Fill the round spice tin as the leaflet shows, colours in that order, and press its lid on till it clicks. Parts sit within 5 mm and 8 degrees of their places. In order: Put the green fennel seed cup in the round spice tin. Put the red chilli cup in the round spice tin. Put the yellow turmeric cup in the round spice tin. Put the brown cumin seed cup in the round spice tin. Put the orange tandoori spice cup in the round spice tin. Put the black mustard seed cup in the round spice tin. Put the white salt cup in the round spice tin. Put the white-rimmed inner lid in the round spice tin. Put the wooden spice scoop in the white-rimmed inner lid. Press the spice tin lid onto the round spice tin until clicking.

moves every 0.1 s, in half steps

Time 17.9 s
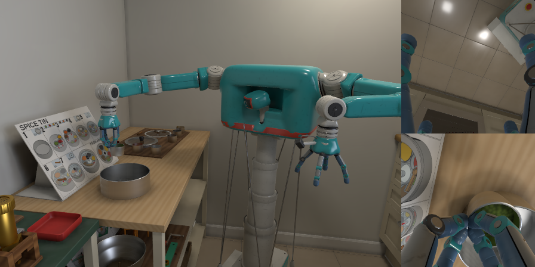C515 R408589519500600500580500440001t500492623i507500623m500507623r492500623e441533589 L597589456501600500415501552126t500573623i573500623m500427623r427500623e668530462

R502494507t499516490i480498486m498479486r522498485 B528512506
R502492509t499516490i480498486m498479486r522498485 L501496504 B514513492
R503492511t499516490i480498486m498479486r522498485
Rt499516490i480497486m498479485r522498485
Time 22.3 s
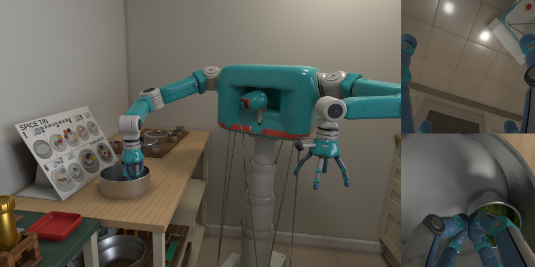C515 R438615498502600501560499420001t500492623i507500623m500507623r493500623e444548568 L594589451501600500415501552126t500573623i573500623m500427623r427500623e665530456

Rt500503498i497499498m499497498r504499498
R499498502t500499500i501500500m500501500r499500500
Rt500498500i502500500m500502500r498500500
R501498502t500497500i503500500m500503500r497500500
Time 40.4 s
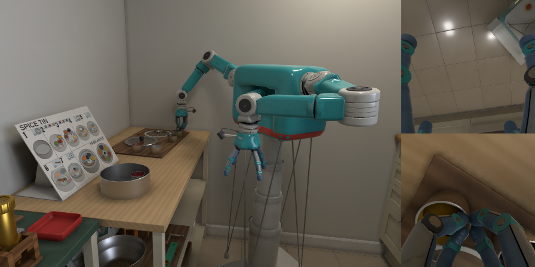C515 R468613703500600500457500410005t500491623i510500624m500510625r490500624e515503702 L538589465501600500455501589126t500573623i573500623m500427623r427500623e601530431

Rt500499500i499500500r506500500
Rt500502499i497500498m500495498r503500498
Rt500507495i488500493m500485493r511500493
Rt500514492i480500488m500478488r518500487
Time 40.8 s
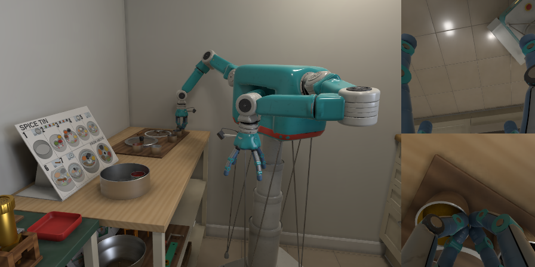C515 R468613703500600500457500410003t500492623i509500623m500509624r493500623e515503702 L538589465501600500455501589126t500573623i573500623m500427623r427500623e601530431

R500498500t500516489i476500484m500475483r523500483
Rt500515490i478500485m500476484r522500484
Rt500515491
Rt500514491
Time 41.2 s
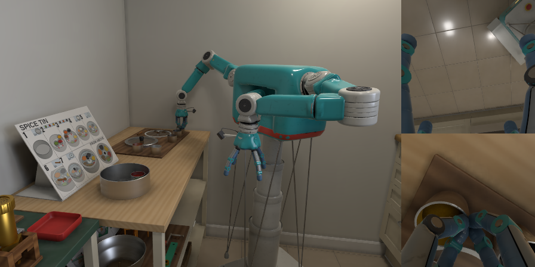C515 R468613703500600500457500410001t500493622i508500623m500508623r493500623e515503702 L538589465501600500455501589126t500573623i573500623m500427623r427500623e601530431

R500494500
R502476499
R502450499
R500422500
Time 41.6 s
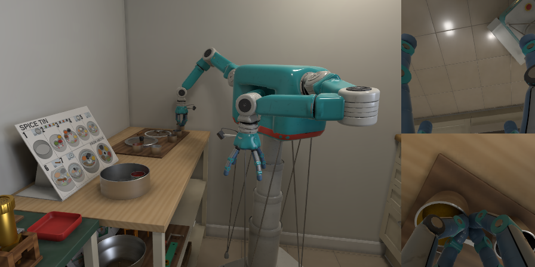C515 R468606703500600500457500410001t500493622i508500623m500508623r493500623e516499702 L538589465501600500455501589126t500573623i573500623m500427623r427500623e601530431

R500406500
R502412501
R502430499
R500460500
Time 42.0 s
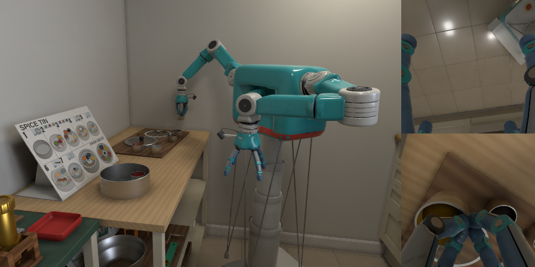C515 R468589703500600501457500410001t500493622i508500623m500508623r493500623e522488698 L538589465501600500455501589126t500573623i573500623m500427623r427500623e601530431

hold
hold
hold
hold
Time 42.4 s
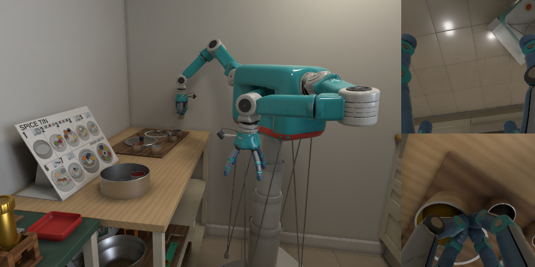C515 R468589703500600500457500410001t500493622i508500623m500508623r493500623e522487698 L538589465501600500455501589126t500573623i573500623m500427623r427500623e601530431

B500500507
B500500518
B501500533
L504498499 B501501545
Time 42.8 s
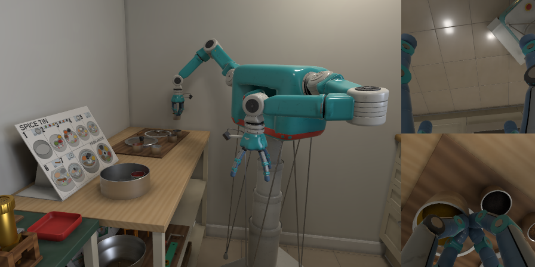C515 R461589696500600500463500407001t500493622i508500623m500508623r493500623e517487695 L544589462501600500450501587126t500573623i573500623m500427623r427500623e607530432

R499498496 B501502556
R497498497500498500500 L502498500 B502503565
B503504571
B503506575
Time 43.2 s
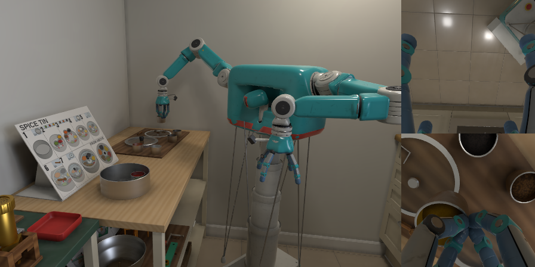C515 R439589671500600500482500402001t500493622i508500623m500508623r493500623e495487682 L565589457501600500435501576126t500573623i573500623m500427623r427500623e631530439

B502507578
L502498500 B502509576
B502511571
B502513564
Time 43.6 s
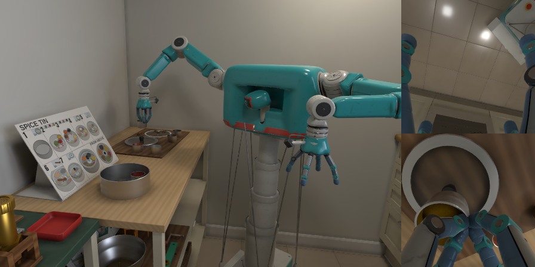C515 R419589635500600500505500400001t500493622i508500623m500508623r493500623e471487658 L591589455501600500419500559126t500573623i573500623m500427623r427500623e659530453

B501514555
B500516547
B499518536
R501496502 L500498500 B498519526
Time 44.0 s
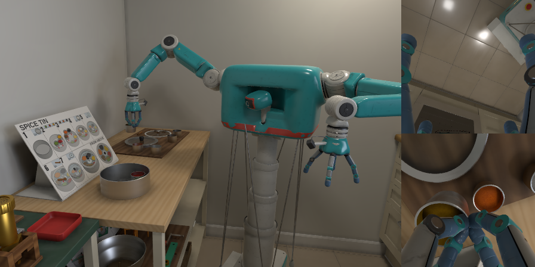C515 R411589612500600500518500402001t500493622i508500623m500508623r493500623e459487640 L605589457501600500412500548126t500573623i573500623m500427623r427500623e675530465

B498520516
hold
R503498503 L499496502
hold
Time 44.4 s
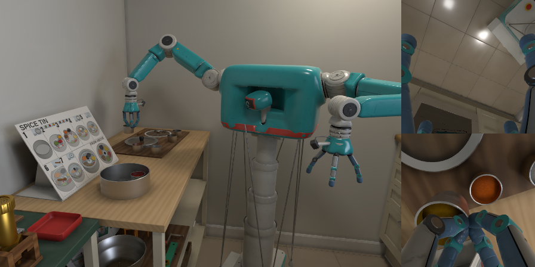C515 R410589609500600500519500402001t500493622i508500623m500508623r493500623e456487637 L606589457501600500411501546126t500573623i573500623m500427623r427500623e677530467

R501496503 L500498500
hold
hold
hold
